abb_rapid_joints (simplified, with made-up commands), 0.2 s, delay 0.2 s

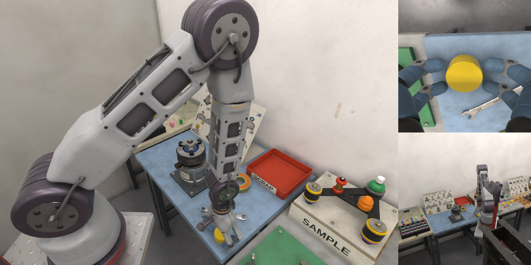R joints 66 48 137 1 -5 -109, 386 -322 12, 0 0 -100, 75 66 0, 50, tips 19 -33 132, 18 33 132, -18 34 132, -18 -33 132. Torso joints 479. Base. Camera -16 -313 709, 82 9 -56, 7 -100 -6
MoveAbsJ [66.5,48.2,136.7,1.1,-4.9,-108.6], v10, fine, tool0;
g_MoveTo 50.2;
Set_thumb [19.0,-32.8,132.4];
Set_index [18.4,33.5,132.0];
Set_middle [-18.4,33.7,132.3];
Set_ring [-18.4,-33.3,132.3];
Set_torso [478.5];
Set_base [0.0,0.0,0.0];

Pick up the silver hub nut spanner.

MoveAbsJ [66.0,42.4,138.4,3.8,-0.9,-107.8], v150, fine, tool0;
g_MoveTo 45.0;
Set_thumb [18.0,-29.2,130.5];
Set_index [18.4,30.0,130.0];
Set_middle [-18.4,30.2,130.3];
Set_ring [-18.4,-29.8,130.3];
